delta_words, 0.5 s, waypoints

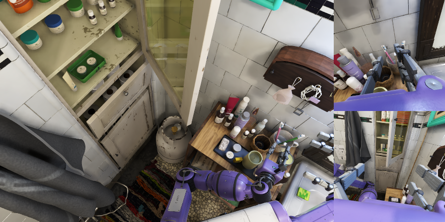R 450 695 200, -85 12 52, 53 11 84, 128. L 522 1021 317, 57 24 79, 81 0 -58, 38. Camera 1224, 0 89 46, 100 0 0

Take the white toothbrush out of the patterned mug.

R right 0 L right 15 down 11 near 8 tipaway 0
